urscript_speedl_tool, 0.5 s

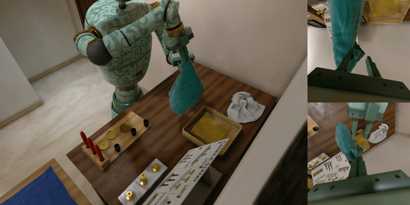R 127 466 710, 38 92 -7, 79 -29 55, 2. L 160 587 759, 27 33 -91, 96 0 28, 44. Base. Camera 897, -2 72 69, 100 2 0

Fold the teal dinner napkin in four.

speedl(in_tool([0.000, 0.000, 0.000, 0.00, 0.00, 0.00]), a=5) # right
rq_move(248) # right
speedl(in_tool([0.001, -0.004, 0.017, 0.00, 0.00, 0.00]), a=5) # left
rq_move(152) # left
set_base([0.000, 0.000, 0.000])
